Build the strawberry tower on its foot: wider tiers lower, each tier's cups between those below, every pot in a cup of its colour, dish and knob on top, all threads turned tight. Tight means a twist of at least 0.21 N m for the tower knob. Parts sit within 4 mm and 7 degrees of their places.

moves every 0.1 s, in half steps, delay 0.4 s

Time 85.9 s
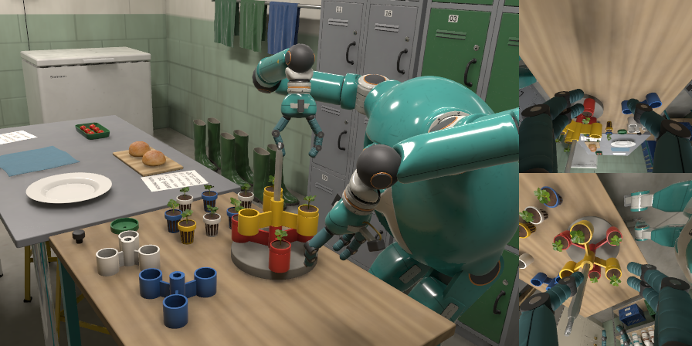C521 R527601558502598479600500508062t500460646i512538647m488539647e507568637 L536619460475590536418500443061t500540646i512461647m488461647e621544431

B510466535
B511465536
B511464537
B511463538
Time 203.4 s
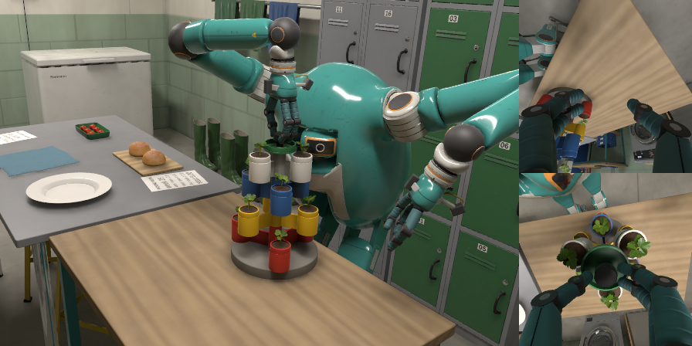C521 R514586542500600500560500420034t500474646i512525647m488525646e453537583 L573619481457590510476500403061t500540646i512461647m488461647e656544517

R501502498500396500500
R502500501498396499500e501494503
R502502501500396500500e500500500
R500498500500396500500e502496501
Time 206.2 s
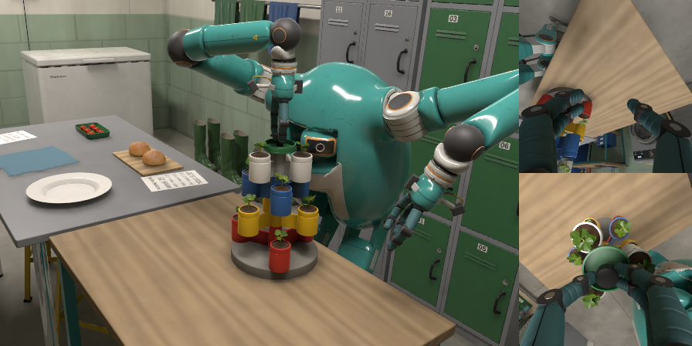C521 R515586542500600500499500600023t500480646i512520647m488520646e453540581 L573619481457590510476500403061t500540646i512461647m488461647e656544517

R500500500500602500500
R500500500500602500500e511468517
R500500500500604500500
R500500500500604500500e513468517
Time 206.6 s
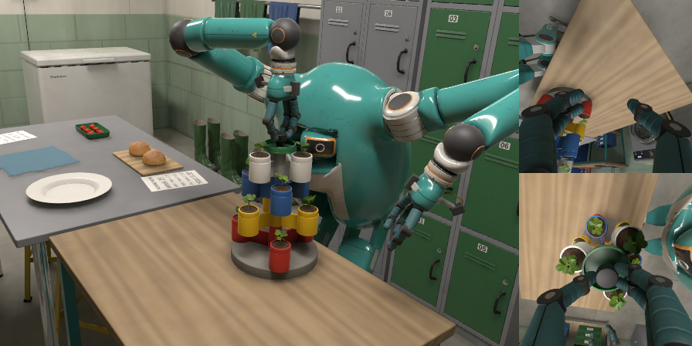C521 R514586542500600500577500564023t500480646i512520647m488520646e454532585 L573619481457590510476500403061t500540646i512461647m488461647e656544517

R500500500500604500500
R500500500500604500500e515468518
R500500500500602500500
R501500498500602500500
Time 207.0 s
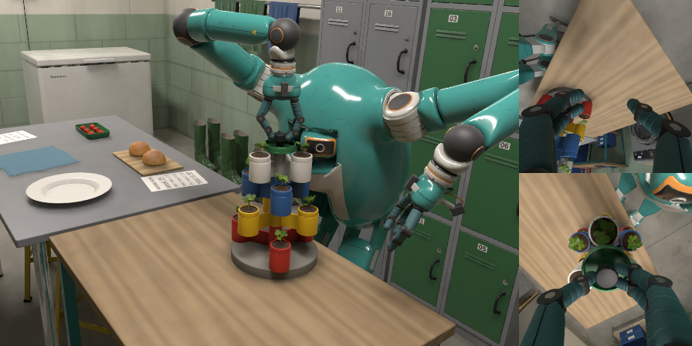C521 R514586542500600500600500502023t500480646i512520647m488520646e456527588 L573619481457590510476500403061t500540646i512461647m488461647e656544517

R501500498500604500500e510486508
R501500498500604500500e504496501
R500500500500604500500e502498501
R500500500500604500500e501500498
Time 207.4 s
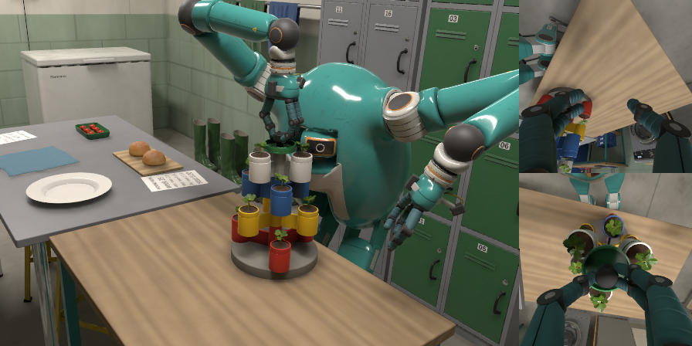C521 R514586543500600500572500431023t500480646i512520647m488520646e459521592 L573619481457590510476500403061t500540646i512461647m488461647e656544517

R500500500500604500500e496504499
R501500498502604501500e503500499
R501500498502604501500e501502498
R500500500500604500500e500500500
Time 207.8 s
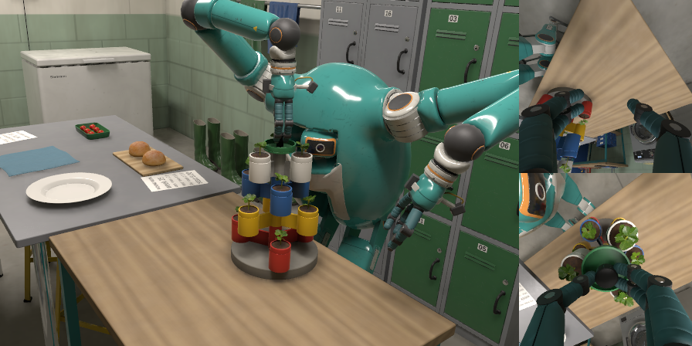C521 R514586543501600500503500400023t500480646i512519647m488519646e460518593 L573619481457590510476500403061t500540646i512461647m488461647e656544517

R498500499500602500500e500498500
R498500499500602500500e501500498
R501500498500604500500e504496499
R500500500500598500500
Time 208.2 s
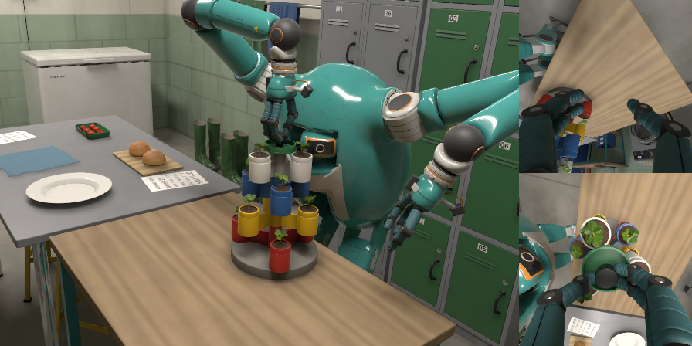C521 R515586543500600500431500427023t500480646i512519647m488519646e460519592 L573619481457590510476500403061t500540646i512461647m488461647e656544517

R500500500500560500500
R500500500502522501500
hold
R500500500500500500500
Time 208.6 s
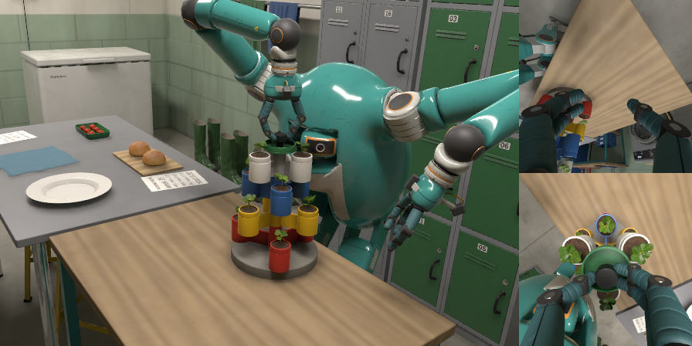C521 R515586542500600500400500496023t500480646i512519647m488519646e461518593 L573619481457590510476500403061t500540646i512461647m488461647e656544517

Rt500510497i500492498m500493498
Rt500503499i500497499m500498499
Rt500499500i500501500m500501500
Rt500498500i500502500m500502500
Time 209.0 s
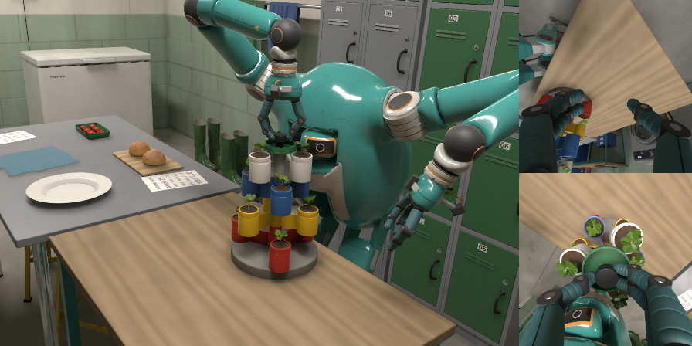C521 R515586542500600500403500524023t500480646i512519647m488519646e462516593 L573619481457590510476500403061t500540646i512461647m488461647e656544517

R500500500500494500500t500497500i500503500m500503500
R499500502500456500500t500496500i500504500m500504500
R497500501500416500500m500503500
R498500499500400500500e482530485
R500500500500396500500
R500500500500396500500
R500500500500396500500e484530486
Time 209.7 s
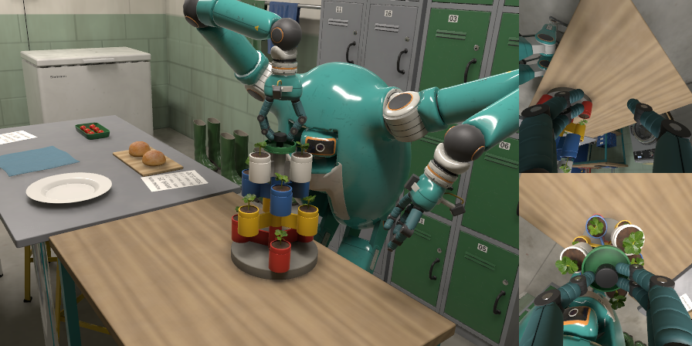C521 R515586543500600500400500510030t500476646i512523647m488523647e461518593 L573619481457590510476500403061t500540646i512461647m488461647e656544517

R498502499500396500500
R500500500500396500500
R500500500500396500500e490528486
R498500499500396500500
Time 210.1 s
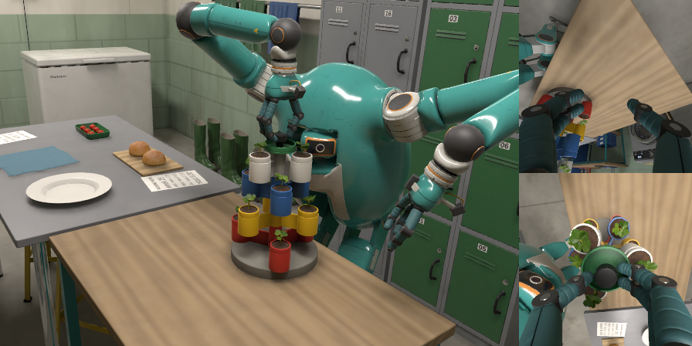C521 R515586543500600500422500438034t500474646i512525647m488525647e457525589 L573619481457590510476500403061t500540646i512461647m488461647e656544517

R498500499500396500500
R498502499500396500500e495528485
R500500500500396500500
R500500500500396500500
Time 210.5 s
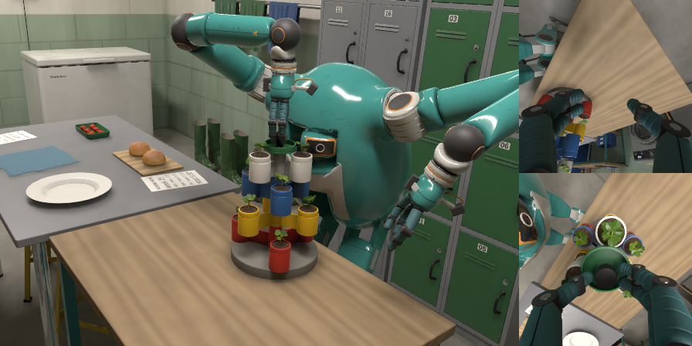C521 R515586542500600500489500401034t500474646i512525647m488525647e454532586 L573619481457590510476500403061t500540646i512461647m488461647e656544517

R501500498500396500500
R501500498500396500500e498526487
R501500498500396500500e503510492
R500500500500396500500e501502498
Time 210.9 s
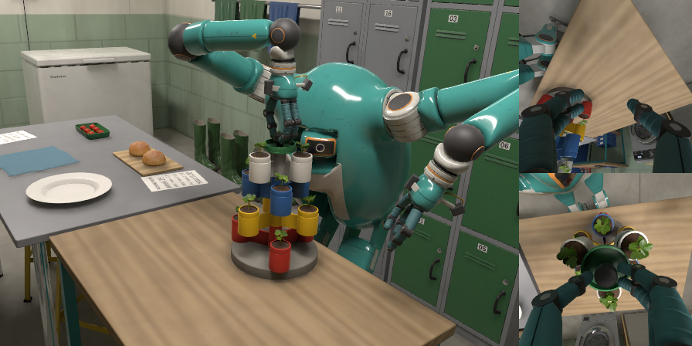C521 R514586542500600500563500422034t500474646i512525647m488525647e453538583 L573619481457590510476500403061t500540646i512461647m488461647e656544517

R500500500500396500500e501502498
R503502499500396500500e503498499
R503502499500396500500e503498499
R502498501500396500500e499494504
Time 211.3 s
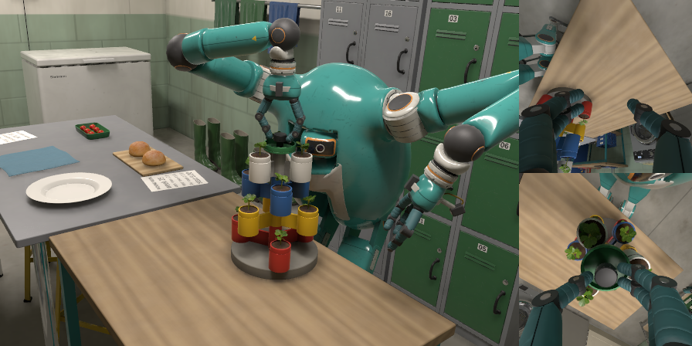C521 R514586542500600500600500500034t500474646i512525647m488525647e452544580 L573619481457590510476500403061t500540646i512461647m488461647e656544517

R500498500498396499500
R500502500498396499500e503500499
R500502500500396500500e500500500
R502498501500396500500e503498499
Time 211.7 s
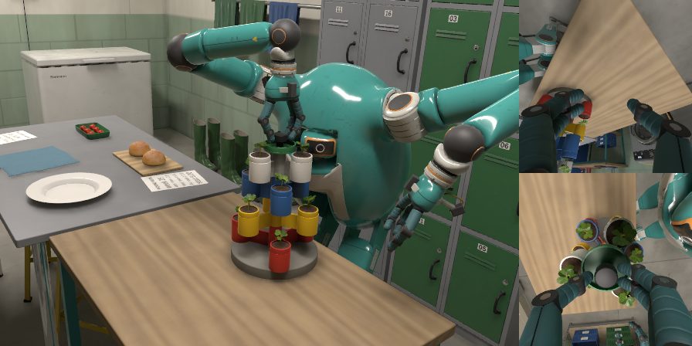C521 R515586542500600500578500563034t500474646i512525647m488525647e453543579 L573620481457590510476500403061t500540646i512461647m488461647e656544517

R502500501500394500500e501502498
R502500501498402499500
R500500500500440500500
R500500500500478500500
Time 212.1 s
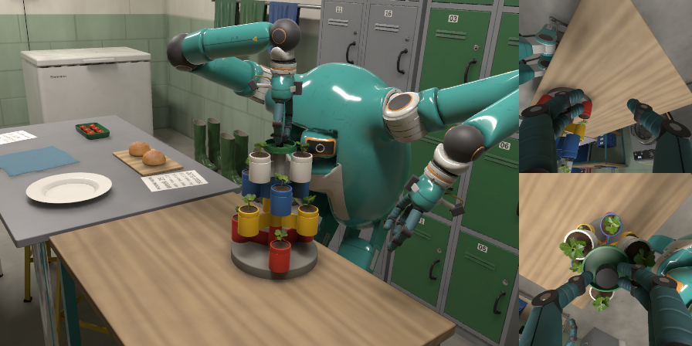C521 R515586542500600500510500599034t500474646i512525647m488525647e453544579 L573620481457590510476500403061t500540646i512461647m488461647e656544517

hold
hold
R500500500500502500500t500505500i500495500m500496500
Rt500506500i500494500m500495500
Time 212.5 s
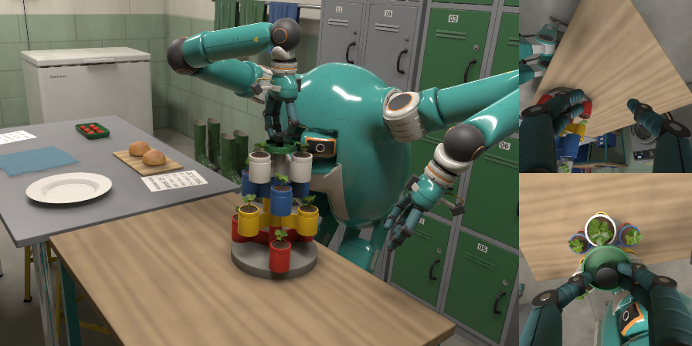C521 R515586542500600500447500585034t500474646i512525647m488525647e453546578 L573619481457590510476500403061t500540646i512461647m488461647e656544517

Rt500506500i500494500m500495500
Rt500506500i500499500m500495500
Rt500501499i500499499m500495500
R500500500500508500500t500504498i500495498m500498499e498492506
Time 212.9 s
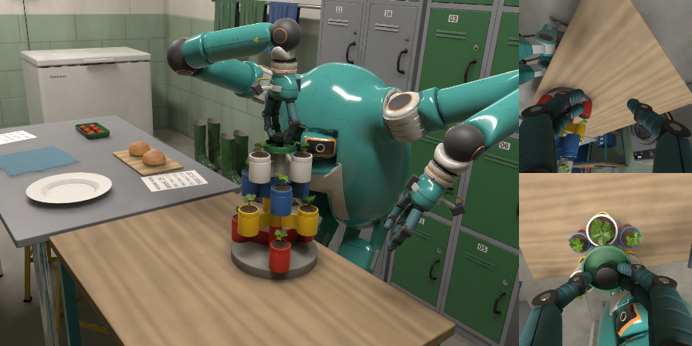C521 R515586542500600500446500584032t500475646i512524647m488524647e453546578 L573619481457590510476500403061t500540646i512461647m488461647e656544517

R498500499500544500500t500509496i500490497m500494497e498480512
R498500499500582500500t500511496m500493497
R499500497500600500500
R499500497500602500500e506470513
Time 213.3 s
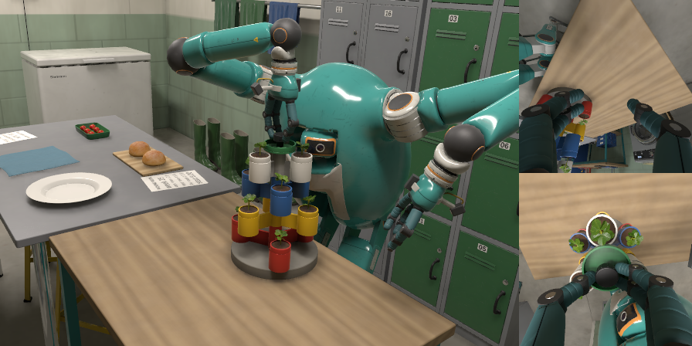C521 R515586542500600500447500585025t500479646i512522647m488520647e453546578 L573619481457590510476500403061t500540646i512461647m488461647e656544517

R498500499500604500500
R498500499500604500500
R498500499502604501500i500491497e505470515
R498500499502604501500t500511497
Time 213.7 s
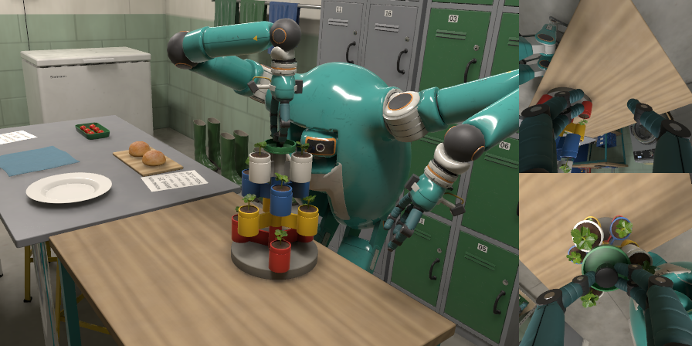C521 R515586542500600500495500600023t500480645i512520647m488519646e453542580 L573619481457590510476500403061t500540646i512461647m488461647e656544517

R500500500500604500500e508466518
R500500500500604500500
R499500502500604500500
R500500500500604500500e510468519
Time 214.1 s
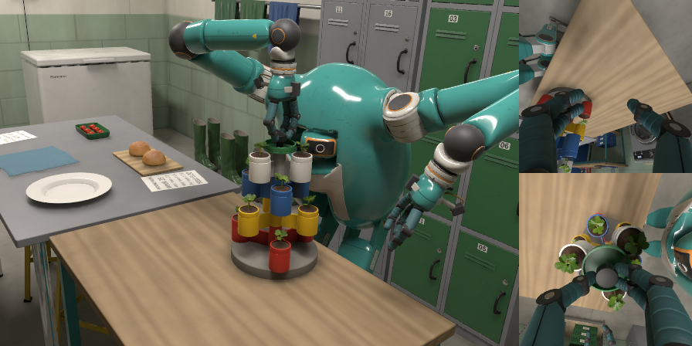C521 R514586542500600500574500567023t500480645i512520647m488519646e454533584 L573619481457590510476500403061t500540646i512461647m488461647e656544517

R500500500500604500500
R500500500500604500500e515466518
R500500500500604500500t500513495i500489497m500492497
R502500501500604500500m500491497
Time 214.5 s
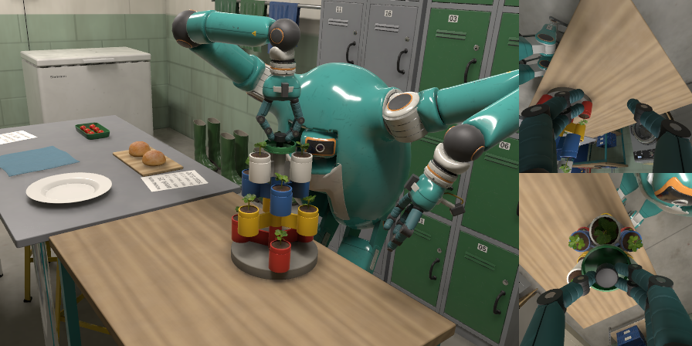C521 R514586542500600500600500505023t500480646i512520647m488519646e455529587 L573619481457590510476500403061t500540646i512461647m488461647e656544517

R502500501500604500500t500514495e509484510
R500500500500604500500e506490506
R500498500500604500500e503496503
R502500501500606500500e500500500
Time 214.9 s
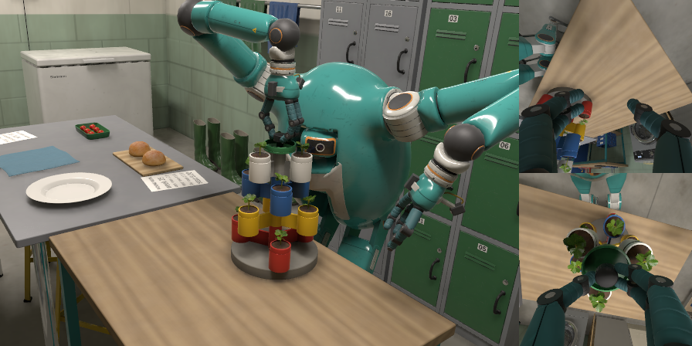C521 R514586543500600500574500433023t500480646i512520647m488519646e458521591 L573619481457590510476500403061t500540646i512461647m488461647e656544517

R501500498500606500500e502498501
R501500498500604500500e501500498
R501498498500604500500e503498499
R501500498500604500500e502498501
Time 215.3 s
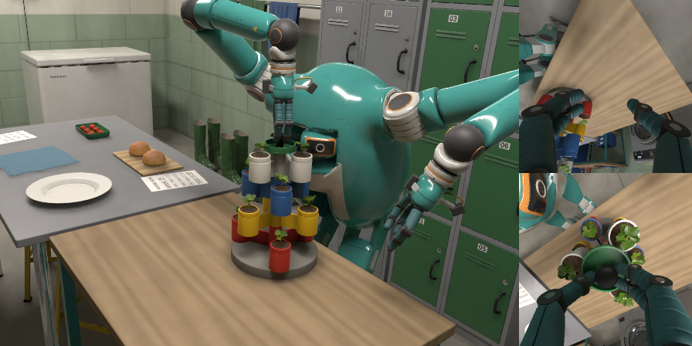C521 R514586543500600500505500400023t500480646i512520647m488519646e460519593 L573619481457590510476500403061t500540646i512461647m488461647e656544517

R501500498500604500500e499504497
R501498498500604500500
R501498498500604500500
R501498498499598502500
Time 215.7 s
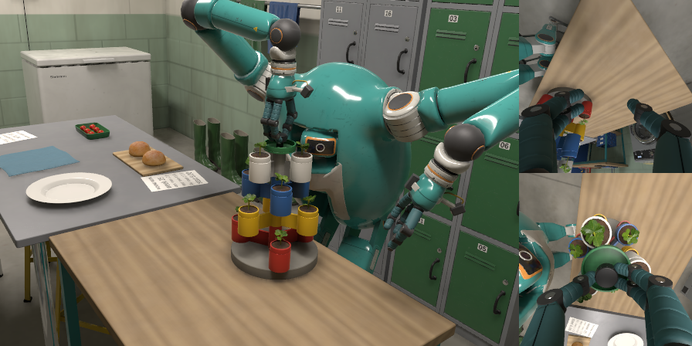C521 R515586543500600500432500426022t500480646i512520647m488519646e460518593 L573619482457590510476500403061t500540646i512461647m488461647e656544517

R499498497502562501500
hold
R498498499500502500500
hold
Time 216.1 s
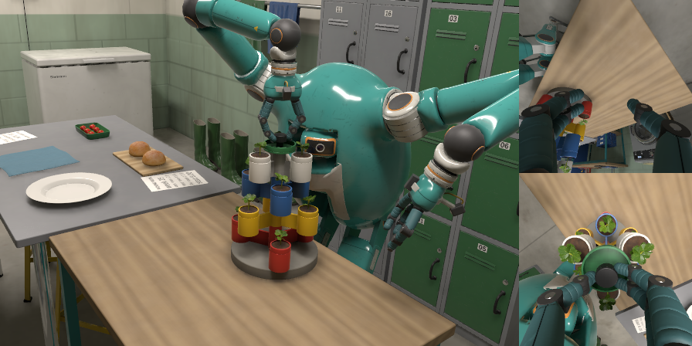C521 R515586543500600500400500505023t500480646i512520647m488519646e463515594 L573619481457590510476500403061t500540646i512461647m488461647e656544517

Rt500511496i500491497m500494498
Rt500504499i500497499m500498499
Rt500499500i500501500m500501500
R500500500500500500500t500498500i500502500m500502500
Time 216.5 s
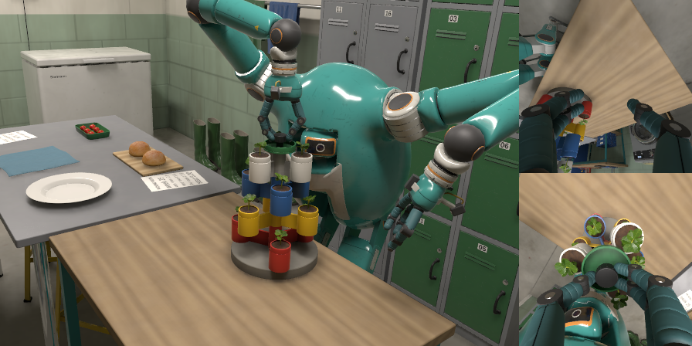C521 R515586543500600500403500523024t500479646i512520647m488519646e464515594 L573619481457590510476500403061t500540646i512461647m488461647e656544517

R500500500500494500500t500497500i500503500m500503500
R500500500500456500500t500496500i500504500m500504500
R498500499500416500500
R497502501500400500500e480530484
R499500502500398500500
R499500502500396500500t500500499m500501500
R500500500500396500500e484528486
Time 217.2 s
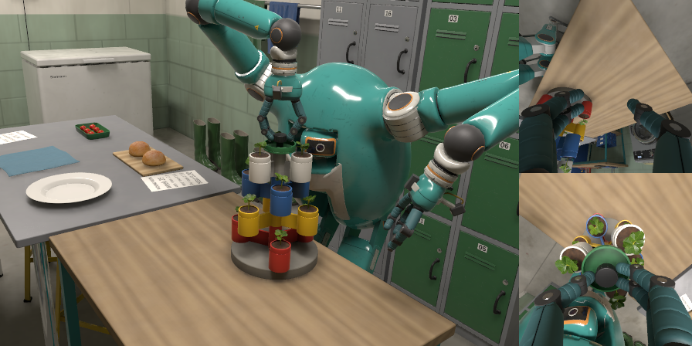C521 R515586543500600500400500509030t500476646i512523647m488522646e462516594 L573619481457590510476500403061t500540646i512461647m488461647e656544517

R498502499500396500500
R498500499500396500500
R500500500500398500500
R500500500500398500500e490528486
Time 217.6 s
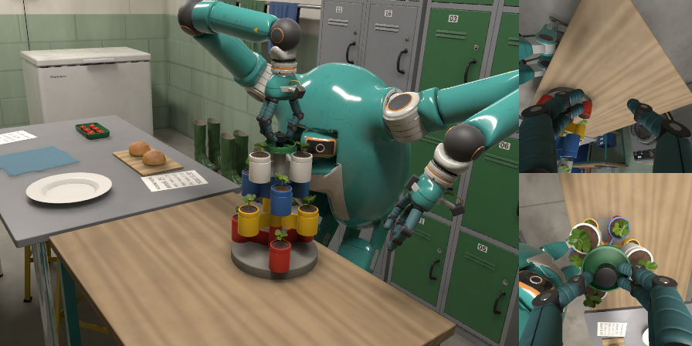C521 R515586543500600500422500437034t500474646i512525647m488524646e458523590 L573619481457590510476500403061t500540646i512461647m488461647e656544517

R498500499500396500500
R499500497500396500500
R501500498500398500500e492528487
R500500500500398500500
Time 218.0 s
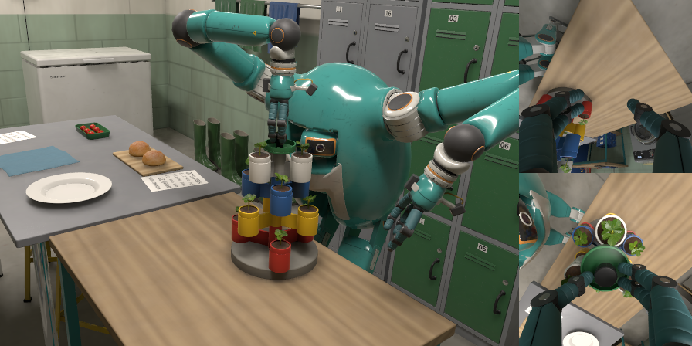C521 R514586543500600500498500400034t500474645i512525647m488525646e454531586 L573619481457590510476500403061t500540646i512461647m488461647e656544517

R500500500500396500500
R501502498500396500500e497528486
R501500498500396500500
R501500498500396500500e500520489
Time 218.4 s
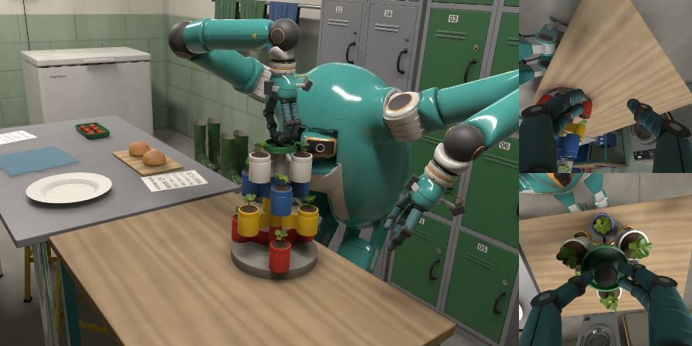C521 R514586542500600500562500421034t500474645i512525647m488525646e453536583 L573619481457590510476500403061t500540646i512461647m488461647e656544517

R501500498500398500500e501502498
R500500500500398500500
R502500501500396500500e499498502
R503502499500396500500e503498499
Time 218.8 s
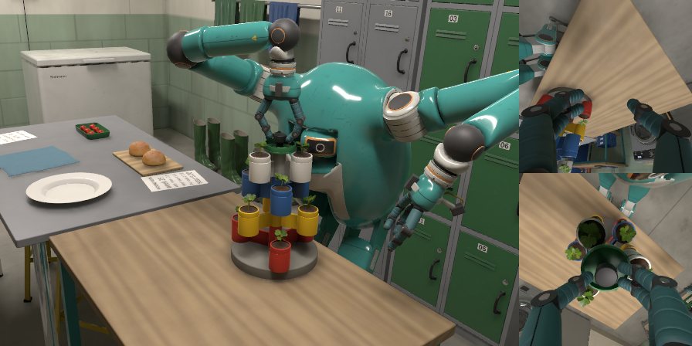C521 R514586542500600500599500488034t500474645i512525647m488525646e452543580 L573619481457590510476500403061t500540646i512461647m488461647e656544517

R503498499498396499500e502496501
R502500501500396500500e501502498
R501500503500396500500e498504499
R502502501500396500500e503498499
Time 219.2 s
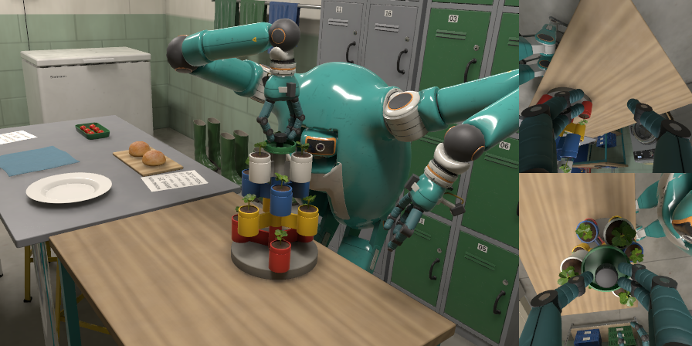C521 R515586542500600500579499562034t500474645i512525647m488525646e452544579 L573619481457590510476500403061t500540646i512461647m488461647e656544517

R500500500498398499500
R500498500498404499500e498516493
R500502500500440500500
R500500500500478500500
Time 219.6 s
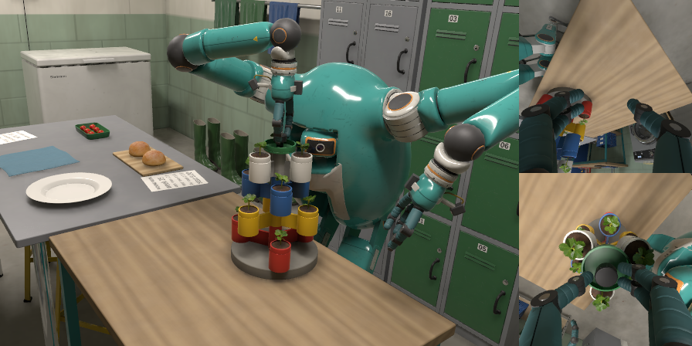C521 R515586542500600500502499600034t500474645i512525647m488525646e453544579 L573619481457590510476500403061t500540646i512461647m488461647e656544517

hold
hold
R500500500500502500500t500503500i500494499m500496500
Rt500504500
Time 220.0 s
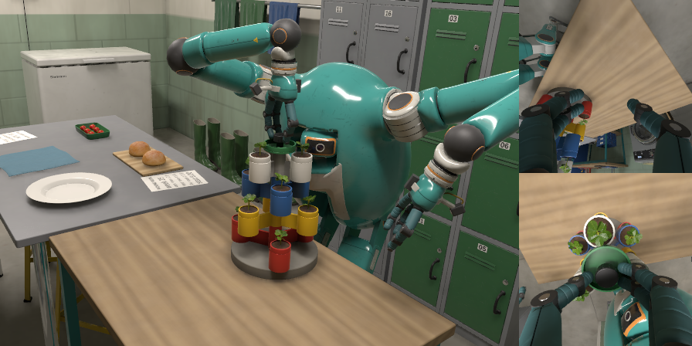C521 R515586542500600500449500586034t500474645i512525647m488525646e453546578 L573619481457590510476500403061t500540646i512461647m488461647e656544517

Rt500504500i500494499m500496500
Rt500504500i500498500m500496500
Rt500504500i500501500m500496500
R500500500500508500500t500501500i500499500m500501500
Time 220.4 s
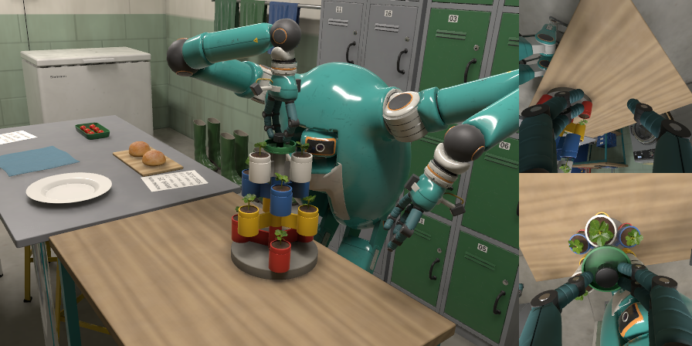C521 R515586542500600500449500586033t500475645i512524647m488524646e453546578 L573619481457590510476500403061t500540646i512461647m488461647e656544517

R500500500500544500500t500504499i500495499m500497499
R500500500500580500500t500509496i500491497m500493497
R498500499502598501500t500510496i500491497m500491497e502472513
R499500497502604501500t500508497i500493498m500494498
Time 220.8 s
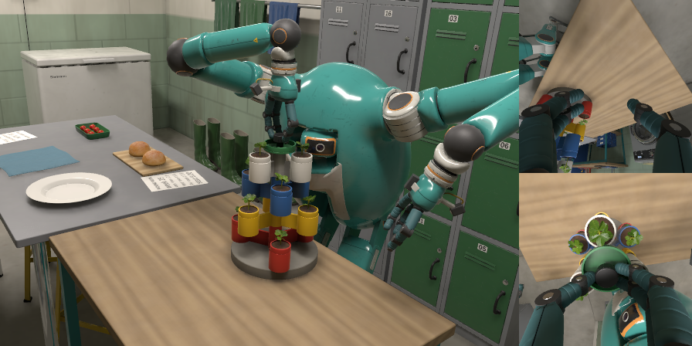C521 R515586542500600500449500586026t500478645i512521647m488520647e453546578 L573619481457590510476500403061t500540646i512461647m488461647e656544517

R500498500500604500500m500495499e503468516
R498498499500604500500
R498500499500604500500t500508497i500492497m500494498e505468517
R500500500500604500500
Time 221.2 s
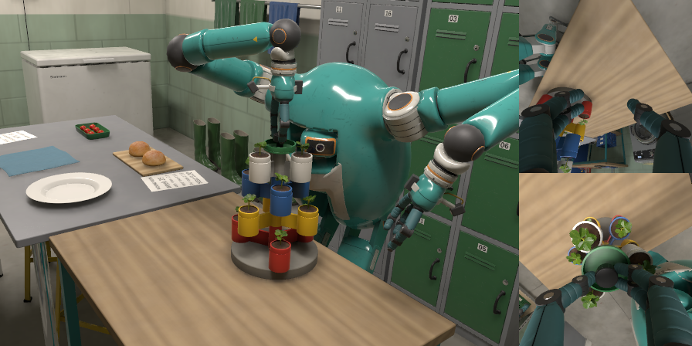C521 R515586542500600500498500600023t500480645i512520646m488519646e453543580 L573619481457590510476500403061t500540646i512461647m488461647e656544517

R500498500500602500500
R498498499500602500500t500509497i500492498e511466517
R498500499500604500500
R500498500500604500500
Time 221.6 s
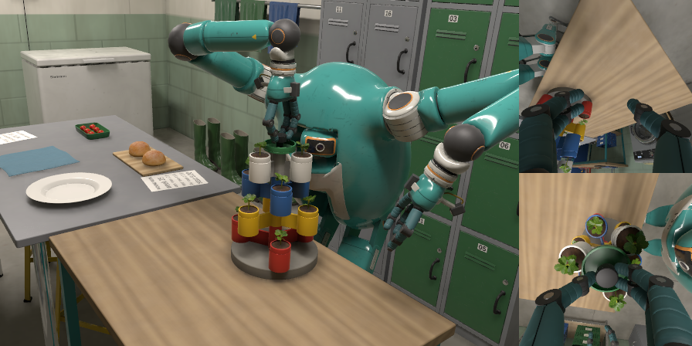C521 R514586542500600500569500572023t500480645i512520646m488520646e453536583 L573619481457590510476500403061t500540646i512461647m488461647e656544517

R500498500500604500500t500511496i500491497m500493498e514468516
R500500500500604500500i500490497m500492498
R500500500500604500500t500512496e517466519
R500498500500604500500
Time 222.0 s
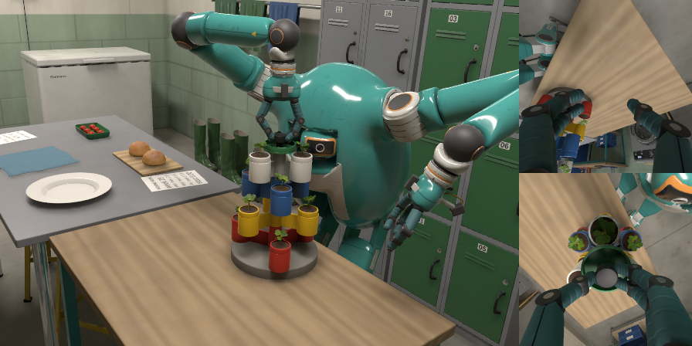C521 R514586542500600500600500493023t500480645i512520646m488519646e455528588 L573619482457590510476500403061t500540646i512461647m488461647e656544517

R500498500502604501500
R500500500500602500500e510484508
R500500500500602500500e506490506
R499498502500604500500e501496503
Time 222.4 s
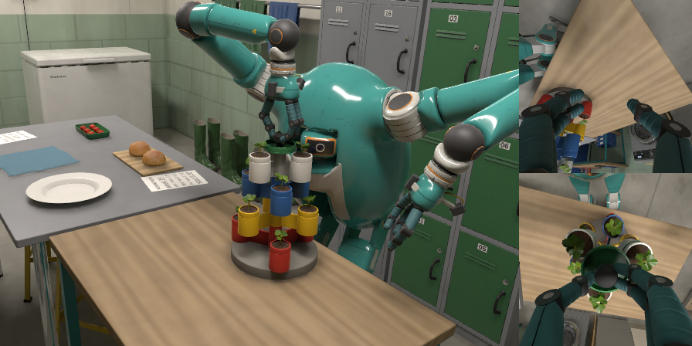C521 R514586543500600500573500432023t500479645i512519646m488519646e458523591 L573619481457590510476500403061t500540646i512461647m488461647e656544517

R500498500500604500500e500500500
R500500500500604500500e504496501
R500500500500604500500e500500500
R500498500500604500500e499504496
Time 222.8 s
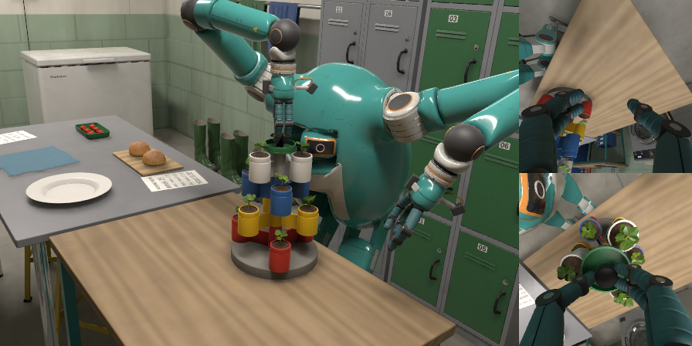C521 R514586543500600500494500400023t500479645i512519646m488519646e460519593 L573619481457590510476500403061t500540646i512461647m488461647e656544517

R500498500500604500500e501500498
R500498500500604500500e501502498
R500498500500604500500
R501498498500596500500
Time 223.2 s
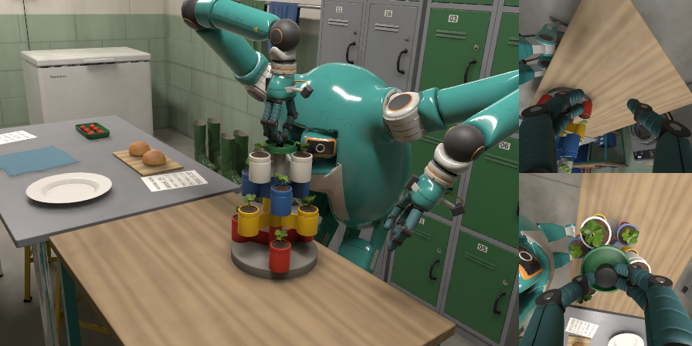C521 R515586543500600500432500427023t500479645i512519646m488519646e460518593 L573619481457590510476500403061t500540646i512461647m488461647e656544517

R500498500500560500500
R500498500500522500500
hold
hold
